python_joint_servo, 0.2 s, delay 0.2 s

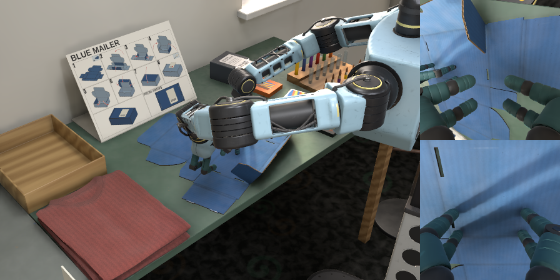R joints 68 15 -96 70 73 -72 -33, 494 -53 816, 0 0 -100, -2 100 0, 87, tips 19 -52 131, 19 51 131, -19 52 131, -19 -51 131. L joints 89 47 -117 92 115 -49 -64, 469 155 882, -6 -42 -90, 6 90 -43, 33, tips 19 25 110, 19 -25 110, -19 -25 109, -19 25 109. Torso joints 756. Base. Camera -128 1197 1807, 41 -70 -58, -86 -51 0
right.servo_j([1.182, 0.270, -1.676, 1.216, 1.276, -1.252, -0.573])
right.gripper.move(0.087)
right.move_thumb(0.019, -0.052, 0.131)
right.move_index(0.019, 0.051, 0.131)
right.move_middle(-0.019, 0.052, 0.131)
right.move_ring(-0.019, -0.051, 0.131)
left.servo_j([1.545, 0.818, -2.045, 1.600, 1.999, -0.854, -1.119])
left.gripper.move(0.033)
left.move_thumb(0.019, 0.025, 0.110)
left.move_index(0.019, -0.025, 0.110)
left.move_middle(-0.019, -0.025, 0.109)
left.move_ring(-0.019, 0.025, 0.109)
torso.move(0.756)
base.move(0.000, 0.000, 0.000)

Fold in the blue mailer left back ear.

right.servo_j([1.162, 0.261, -1.685, 1.191, 1.266, -1.226, -0.579])
right.gripper.move(0.085)
right.move_thumb(0.018, -0.047, 0.132)
right.move_index(0.019, 0.055, 0.132)
right.move_middle(-0.019, 0.051, 0.130)
right.move_ring(-0.019, -0.052, 0.131)
left.servo_j([1.342, 0.555, -1.954, 1.062, 2.064, -0.885, -1.279])
left.gripper.move(0.034)
left.move_middle(-0.019, -0.025, 0.110)
torso.move(0.755)
